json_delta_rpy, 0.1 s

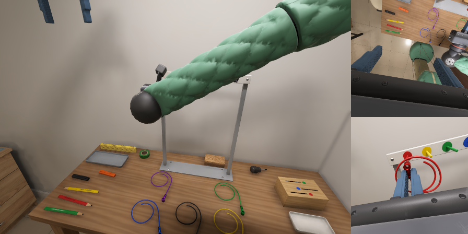R 735 175 480, 100 0 0, 0 -100 0, 8. L 602 415 690, 0 0 -100, 0 -100 0, 110. Camera 151 23 650, 88 18 -45, 20 -98 0

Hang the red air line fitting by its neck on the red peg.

{"right": {"position": {"x": 4.2, "y": 0.2, "z": 0.3}, "grip": 0.00}, "left": {"position": {"x": -0.4, "y": 0.2, "z": 0.1}}}
